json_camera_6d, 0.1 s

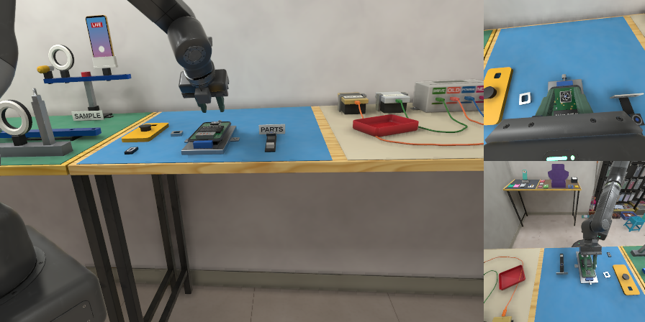R -78 -144 858, 13 43 90, 99 -2 -13, 38. Camera 1100, -6 -94 -35
{"arm": {"position": [-0.078, -0.144, 0.858], "rotation": [0.043, -0.904, 0.425, 0.991, -0.016, -0.133], "gripper": 0.038}}

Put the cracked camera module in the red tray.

{"arm": {"position": [-0.077, -0.134, 0.866], "rotation": [0.043, -0.904, 0.426, 0.991, -0.015, -0.133], "gripper": 0.038}}
